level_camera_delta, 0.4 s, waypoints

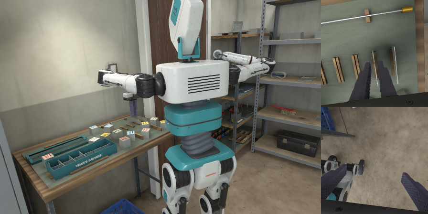R 361 347 1387, 0 100 0, 93 0 37, 128. L -218 485 1439, 0 100 0, 70 0 71, 17. Base. Camera 566, -2 29 96, 100 6 0

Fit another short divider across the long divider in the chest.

R500500500 L499541500500500500500 B500500500
